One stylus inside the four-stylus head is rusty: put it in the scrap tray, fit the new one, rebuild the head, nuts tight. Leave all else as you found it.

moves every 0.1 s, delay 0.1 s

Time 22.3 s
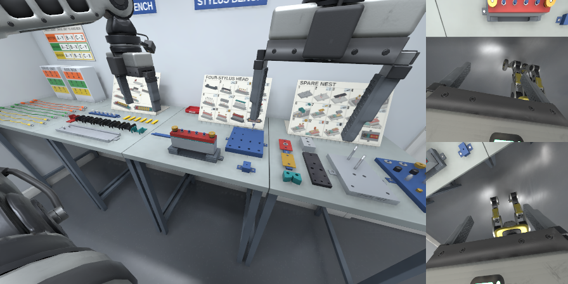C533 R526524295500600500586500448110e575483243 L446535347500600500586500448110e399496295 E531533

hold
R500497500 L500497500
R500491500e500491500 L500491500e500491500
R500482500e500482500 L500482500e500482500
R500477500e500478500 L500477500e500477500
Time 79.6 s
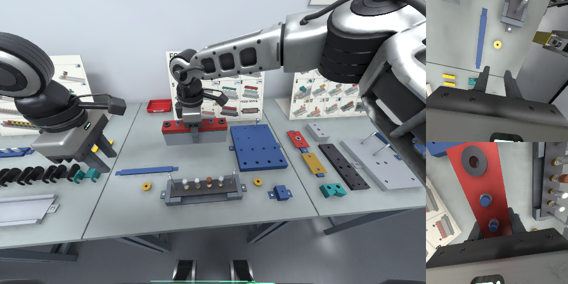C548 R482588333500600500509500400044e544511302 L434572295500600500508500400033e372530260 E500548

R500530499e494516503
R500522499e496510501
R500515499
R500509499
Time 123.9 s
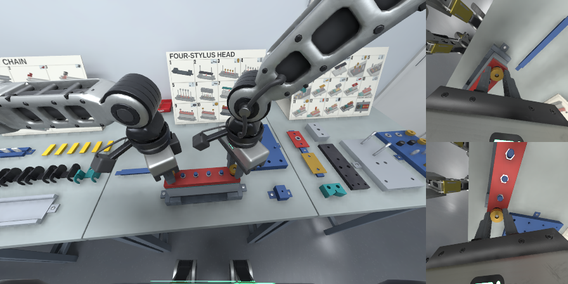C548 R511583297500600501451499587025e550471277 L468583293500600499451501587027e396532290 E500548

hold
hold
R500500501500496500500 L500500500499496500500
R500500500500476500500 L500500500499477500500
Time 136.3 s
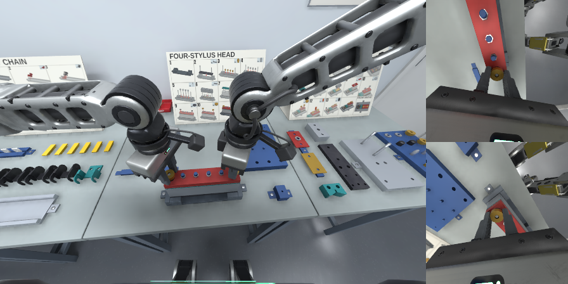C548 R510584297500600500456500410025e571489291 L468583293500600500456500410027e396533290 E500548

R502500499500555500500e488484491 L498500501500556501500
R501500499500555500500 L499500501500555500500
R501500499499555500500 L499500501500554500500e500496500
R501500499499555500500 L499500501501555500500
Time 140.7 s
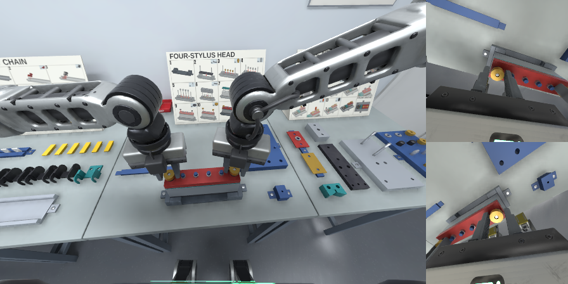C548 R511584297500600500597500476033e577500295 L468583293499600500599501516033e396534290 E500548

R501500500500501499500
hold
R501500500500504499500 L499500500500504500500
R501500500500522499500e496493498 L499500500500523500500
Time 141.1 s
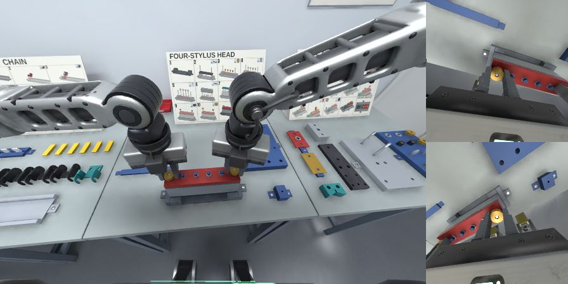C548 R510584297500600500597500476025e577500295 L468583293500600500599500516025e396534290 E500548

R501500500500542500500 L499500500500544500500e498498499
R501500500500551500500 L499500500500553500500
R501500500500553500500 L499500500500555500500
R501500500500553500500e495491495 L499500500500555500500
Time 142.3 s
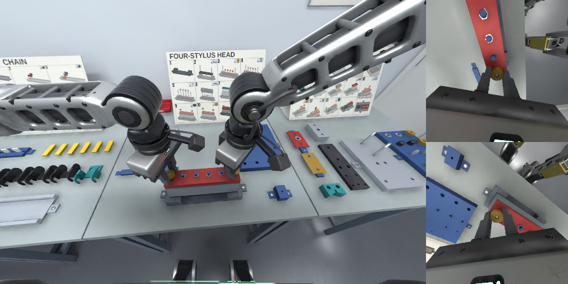C548 R510584297500600500430500428025e569488290 L468584293500600500456500410025e396533290 E500548

R501500499500553500500e487485491 L499500501500555500500
R501500499500554500500 L499500501500555500500
R501500499500554500500 L499500501500555500500e501496500
R501500499500553500500 L499500501500555500500
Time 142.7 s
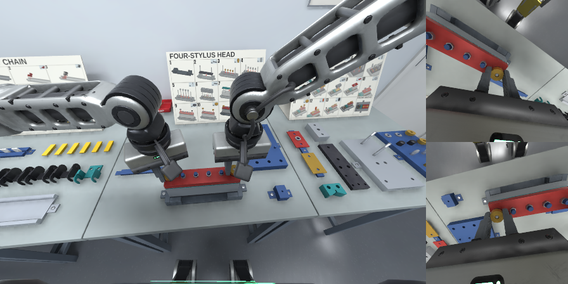C548 R510584297500600501400500500025e564481287 L468583293500600500404500471025e396533290 E500548

R501500499500553500500 L499500501500554500500
R501500499500553500500e479484489 L499500501500555500500
R501500500500550500500 L499500501501552500500
R501500500500532500500 L499500500501533500500
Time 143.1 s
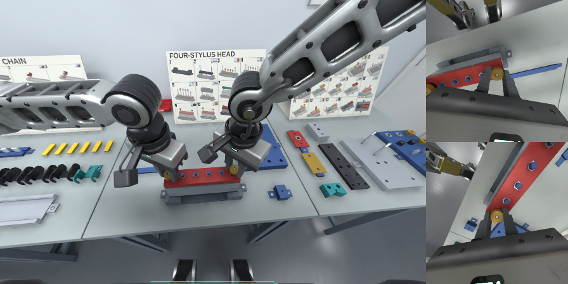C548 R510584297500600500429500570025e557475282 L468583293500600499413500549025e396532290 E500548

R501500500500513500500 L499500500500513501500
hold
hold
R500500500500502500510 L500500500500503500510
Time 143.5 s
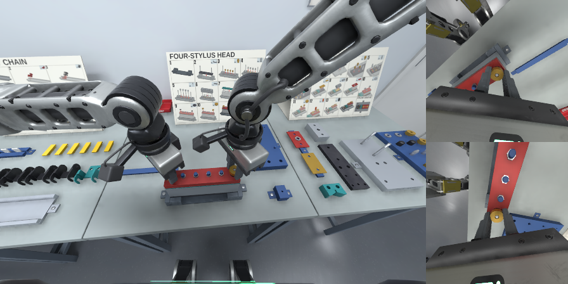C548 R510584297500600500450500587025e554473280 L468584293500600500430500571025e396532290 E500548

R500500500500502500509 L500500500500502500509
L500500500500502500500
hold
hold
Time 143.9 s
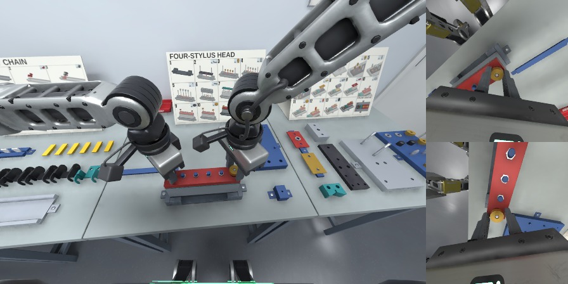C548 R511584297500600500451500587034e554473280 L468584293500600500430500571025e396533290 E500548

hold
R500499500 L500498500
R500490500 L500490500
R501478500500500500536 L499479500500500500536
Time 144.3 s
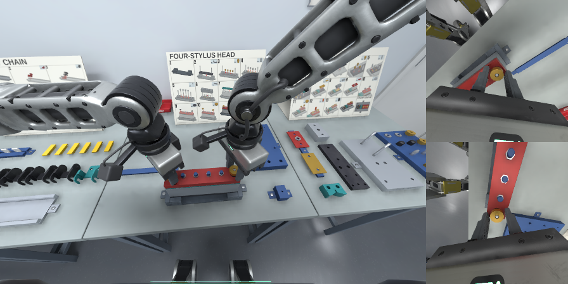C548 R511584297500600500452500588034e554473280 L468583293500600500431500572034e396532290 E500548

R505469500500498500500 L495470499500498500500
R511465501499494500500e535496487 L489465499500495500500
R521467502499489500500e551507492 L479466498500490500500
R530471503500486500500e561518495 L470470498500485500500
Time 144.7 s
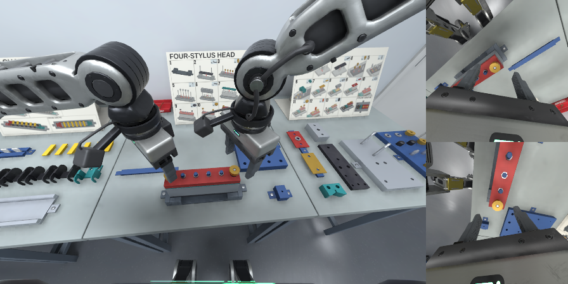C548 R513571297500600500448500585070e564470275 L466571293500600500429500570070e394526289 E500548

R534474503500485499500e558521493 L467474497500484500500
R533476503500485499500e549521490 L468476497499485501500
R526481502500487500500e537519491 L474481497499488501500
R519487502500491500500e523513492 L481486499500491500500
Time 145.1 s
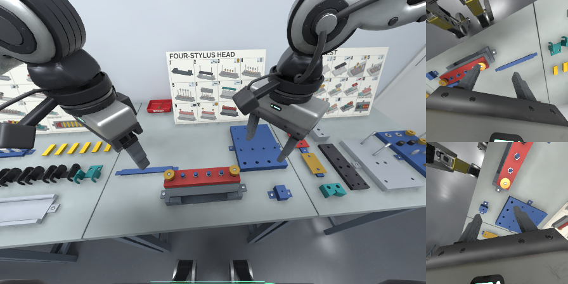C548 R526559298500600500431500572070e588478271 L452559292500600500415500552070e383521278 E500548

R510494502500495499500 L490493500500495500500
R503498501 L496498500
hold
hold
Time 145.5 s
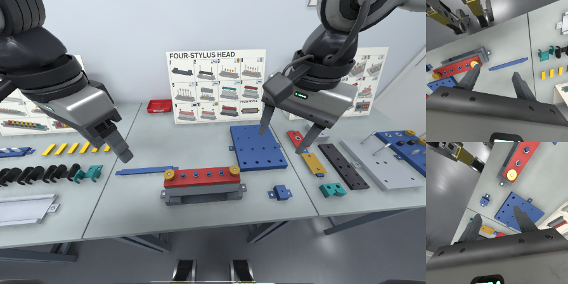C548 R532555299500600500425500566070e595481269 L447555292500600500411500545070e380520273 E500548

hold
hold
hold
hold
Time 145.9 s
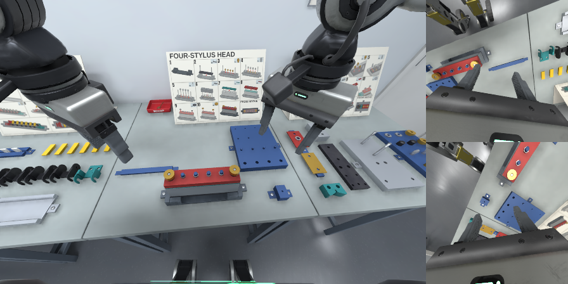C548 R532555299500600500425500566070e595481269 L447555291500600500411500545070e380520273 E500548

hold
hold
hold
hold
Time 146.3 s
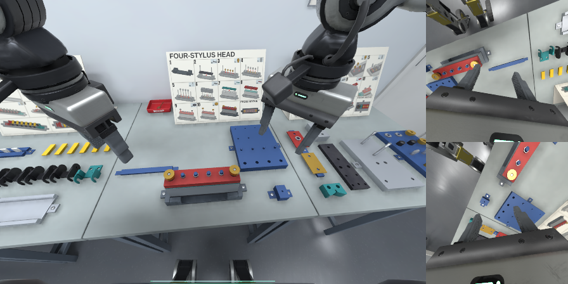C548 R532555299500600500425500566070e595481269 L447555291500600500411500545070e380520273 E500548

done
